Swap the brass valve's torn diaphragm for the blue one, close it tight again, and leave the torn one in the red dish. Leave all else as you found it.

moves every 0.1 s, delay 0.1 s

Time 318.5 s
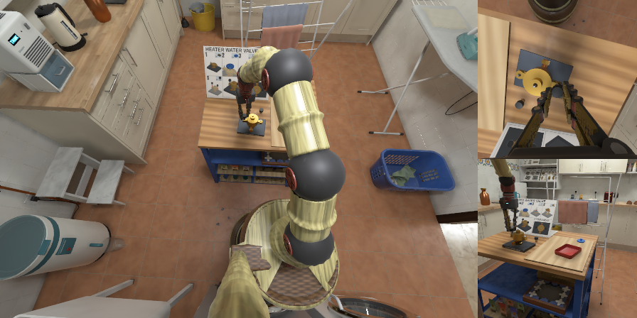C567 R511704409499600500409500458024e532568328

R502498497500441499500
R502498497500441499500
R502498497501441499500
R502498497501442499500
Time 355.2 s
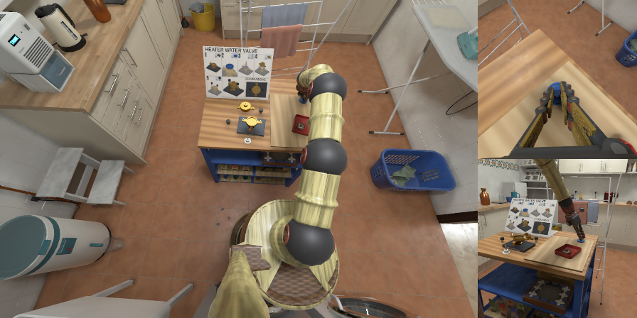C567 R610720459534587537574500432014e571598348

R470467481
R457467474
R448469469
R443474467
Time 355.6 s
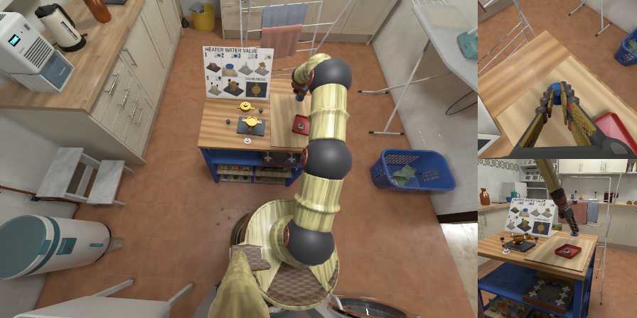C567 R592706448534586538574501433014e562581342

R441478466
R441482465
R441484464
R441486463
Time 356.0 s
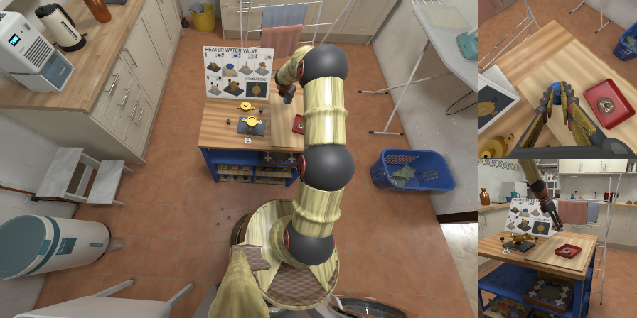C567 R568699434534586538574500432014e550568333

R440489463
R440491464
R440495464
R443499466
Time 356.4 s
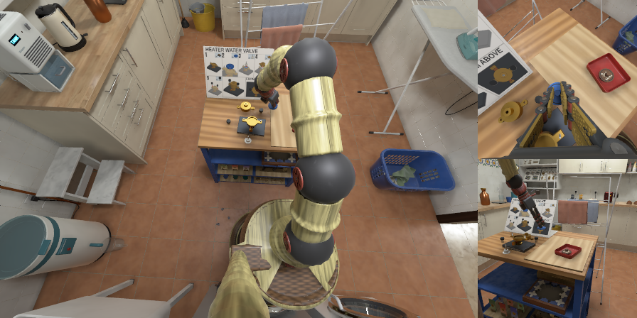C567 R547696422534586538574500432014e537560325

R447503467
R455508471
R462512476
R473516483
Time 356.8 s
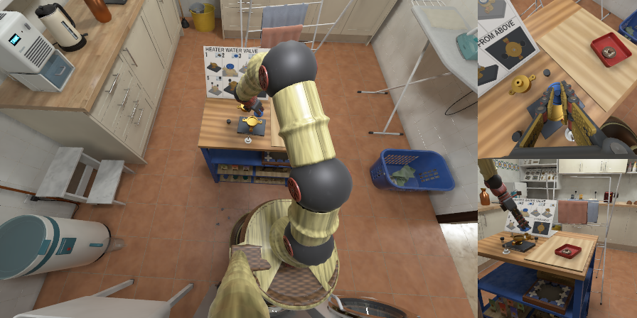C567 R526700410534586537574500432014e527560320

R482517489
R492516493
R498511496
R500504498
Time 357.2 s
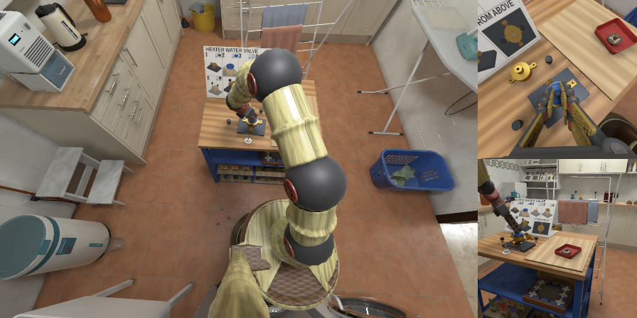C567 R523707407534586537574500432014e523563321

R501500499
hold
R501499499
hold
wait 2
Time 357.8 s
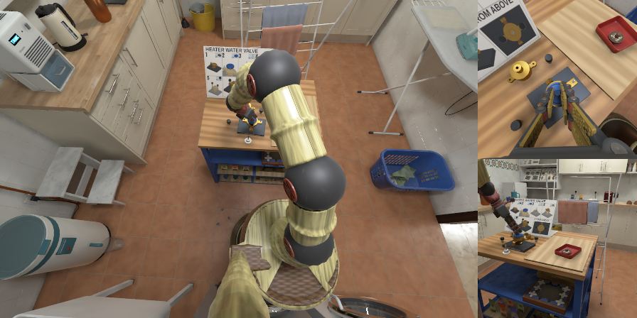C567 R522707408534586537574500432014e523564322

hold
hold
R503498499
hold
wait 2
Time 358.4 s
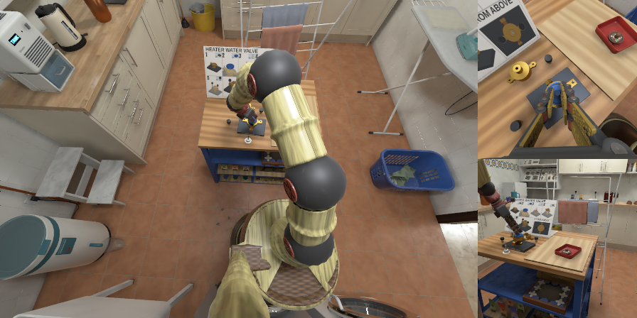C567 R523707408534586537574500432014e523564322

R501500498
R501502498
R501503498
R501503499
R501504499
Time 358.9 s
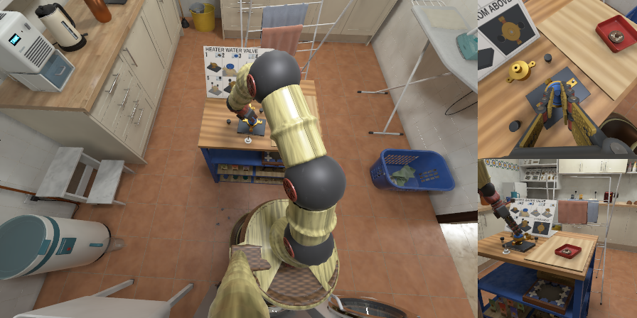C567 R523708407534586537574500432014e523565322

R501504499
R501503499
R501501499
hold
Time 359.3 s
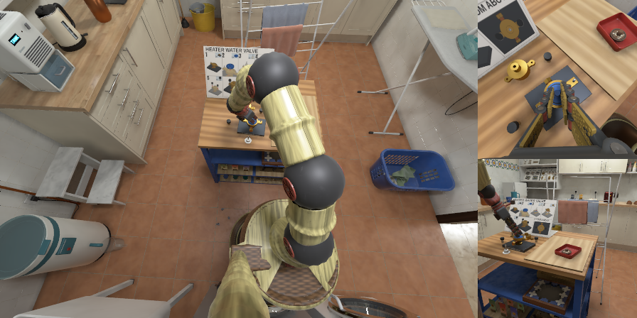C567 R523710408534586537574500432014e522566323

hold
R501498499500500500510
R501497498500500500513
hold
R501497499
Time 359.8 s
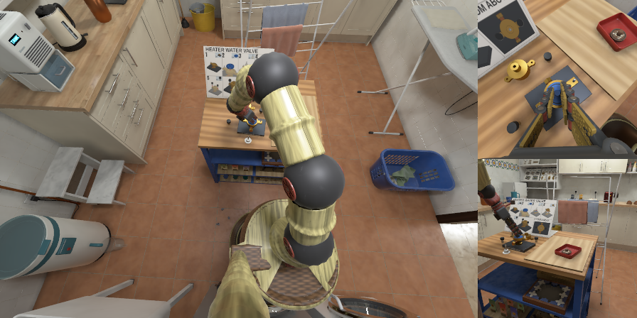C567 R523710407534586537574500432014e522566323

R501497499
hold
hold
R501497499500500500496
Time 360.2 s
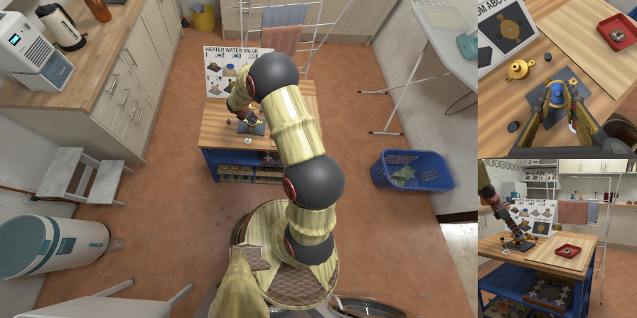C567 R523710408534586537574500432027e522566323

R501492497
R500486492501500500500
R497480481503500498500
R493479470504500496500
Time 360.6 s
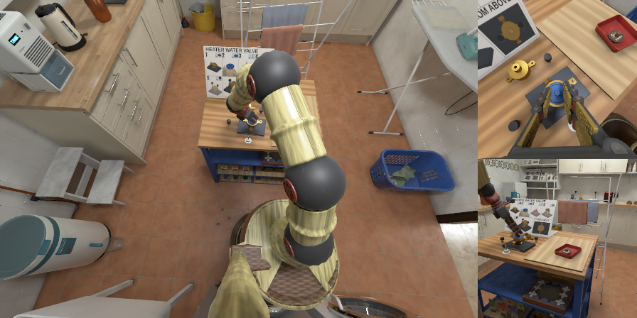C567 R523706405534586538574500432023e522562318

R490485460506500494500
R490495457506500494500
R492507462505500495500
R494515471504500496500
